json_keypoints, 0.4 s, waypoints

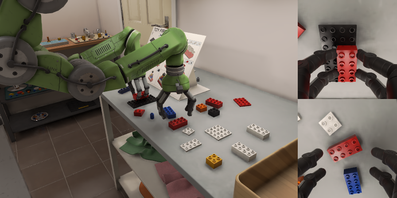R 433 -273 54, 1 0 -100, -78 62 0, 76, tips 18 -46 146, 18 46 146, -18 46 146, -18 -46 146. L 480 -21 37, 7 -2 -100, 26 97 0, 25, tips 18 19 146, 18 -22 146, -18 -21 146, -18 20 145. Base. Camera -128 -745 469, 61 66 -44, 71 -70 -7
{"right": {"points": [432.0, -273.1, 174.3, 470.1, -302.9, 54.5, 395.3, -243.1, 54.1], "thumb": [18.4, -45.9, 146.4], "index": [18.4, 45.8, 146.2], "middle": [-18.4, 45.8, 146.2], "ring": [-18.4, -45.8, 146.2]}, "left": {"points": [471.8, -18.4, 157.0, 486.1, 1.1, 37.3, 474.4, -42.5, 37.4], "thumb": [18.5, 19.4, 145.7], "index": [18.4, -21.7, 145.8], "middle": [-18.4, -20.8, 145.5], "ring": [-18.4, 20.4, 145.4]}, "base": [0.0, 0.0, 0.000]}

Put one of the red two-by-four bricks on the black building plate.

{"right": {"points": [432.1, -273.1, 174.3, 470.3, -303.0, 54.5, 395.2, -243.0, 54.1], "thumb": [18.4, -45.6, 146.1], "index": [18.4, 46.1, 146.2], "middle": [-18.4, 46.1, 146.2], "ring": [-18.4, -46.1, 146.2]}, "left": {"points": [471.9, -18.3, 152.6, 484.4, -6.1, 32.9, 476.5, -35.3, 32.9], "thumb": [18.4, -3.0, 135.2], "index": [18.4, 11.5, 129.8], "middle": [-18.4, 11.8, 129.4], "ring": [-18.4, -10.4, 130.5]}}
